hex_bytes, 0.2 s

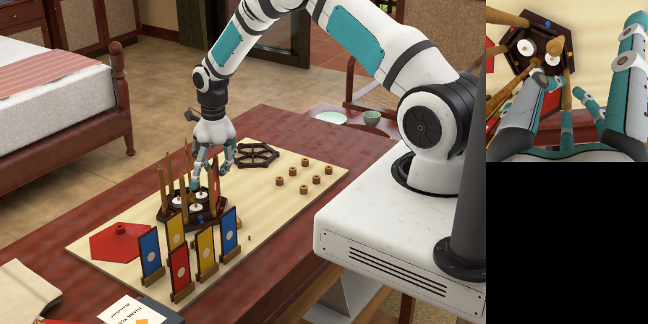R -97 749 1322, -1 100 2, 98 1 -18, 20, tips 0 -18 146, 108 -35 134, 11 14 147, -11 15 147, -104 -34 136. Base. Camera 875, -2 49 87, 100 4 0

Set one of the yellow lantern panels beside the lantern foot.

8067F7745800800800DDD8008008008127FA7EB8088108048008008007D87EF7DF800800800
